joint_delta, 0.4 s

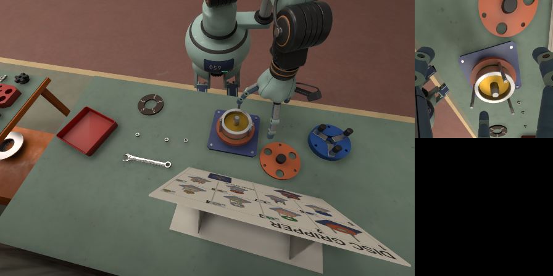R joints -14 18 96 -3 56 75, 465 117 147, 0 0 -100, 51 -86 0, 142, tips 0 -82 146, 70 41 147, -71 41 147. Torso joints 224. Base. Camera 806 -47 614, -48 -2 -88, 1 100 -2

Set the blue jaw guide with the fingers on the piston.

R439537442490524439500t500499500i500500500m500500500 B500500500
